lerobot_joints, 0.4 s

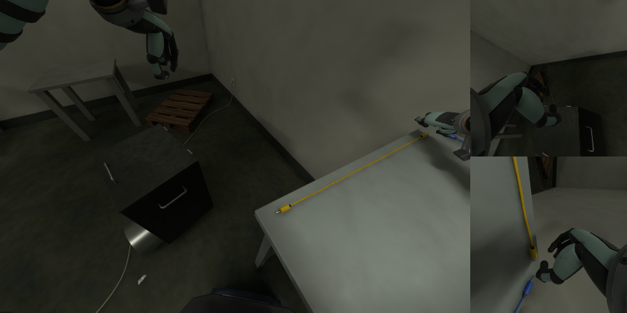R joints 59 74 -31 69 73 -49 -25, 703 -544 33, 40 -60 -70, 83 55 0, 12, tips 14 22 90, 15 57 92, 5 36 62. L joints 113 73 -54 106 124 -123 99, 541 200 251, 0 7 -100, -100 0 0, 12, tips 14 -22 90, 14 -57 92, 5 -37 62. Torso joints 138. Base. Head 9 33. Camera 223 12 381, 65 12 -75, 14 -99 -4
{"right_j1.pos": 58.5, "right_j2.pos": 74.4, "right_j3.pos": -30.8, "right_j4.pos": 69.3, "right_j5.pos": 73.4, "right_j6.pos": -48.6, "right_j7.pos": -25.3, "right_grip.pos": 15, "right_thumb_x.pos": 14.4, "right_thumb_y.pos": 22.1, "right_thumb_z.pos": 90.4, "right_index_x.pos": 14.6, "right_index_y.pos": 57.0, "right_index_z.pos": 91.7, "right_middle_x.pos": 5.3, "right_middle_y.pos": 36.3, "right_middle_z.pos": 62.5, "left_j1.pos": 113.2, "left_j2.pos": 72.6, "left_j3.pos": -54.1, "left_j4.pos": 106.1, "left_j5.pos": 124.4, "left_j6.pos": -123.0, "left_j7.pos": 99.0, "left_grip.pos": 15, "left_thumb_x.pos": 14.3, "left_thumb_y.pos": -21.8, "left_thumb_z.pos": 90.4, "left_index_x.pos": 14.2, "left_index_y.pos": -56.8, "left_index_z.pos": 91.7, "left_middle_x.pos": 5.1, "left_middle_y.pos": -36.5, "left_middle_z.pos": 62.3, "t1.pos": 137.6, "forward.pos": 0.0, "left.pos": 0.0, "turn_left.pos": 0.0, "pan.pos": 8.5, "tilt.pos": 33.3}

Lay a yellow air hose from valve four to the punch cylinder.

{"right_j1.pos": 57.7, "right_j2.pos": 72.5, "right_j3.pos": -31.4, "right_j4.pos": 67.9, "right_j5.pos": 70.8, "right_j6.pos": -46.2, "right_j7.pos": -25.6, "right_grip.pos": 15, "right_thumb_x.pos": 14.4, "right_thumb_y.pos": 21.8, "right_thumb_z.pos": 90.4, "right_index_x.pos": 14.6, "right_index_y.pos": 57.1, "right_index_z.pos": 91.7, "right_middle_x.pos": 5.3, "right_middle_y.pos": 36.3, "right_middle_z.pos": 61.9, "left_j1.pos": 113.2, "left_j2.pos": 72.6, "left_j3.pos": -54.1, "left_j4.pos": 106.1, "left_j5.pos": 124.4, "left_j6.pos": -123.0, "left_j7.pos": 99.0, "left_grip.pos": 15, "left_thumb_x.pos": 14.3, "left_thumb_y.pos": -21.5, "left_thumb_z.pos": 90.4, "left_index_x.pos": 14.0, "left_index_y.pos": -56.8, "left_index_z.pos": 91.6, "left_middle_x.pos": 5.1, "left_middle_y.pos": -36.6, "left_middle_z.pos": 62.4, "t1.pos": 137.6, "forward.pos": 0.0, "left.pos": 0.0, "turn_left.pos": 0.0, "pan.pos": 8.5, "tilt.pos": 33.3}
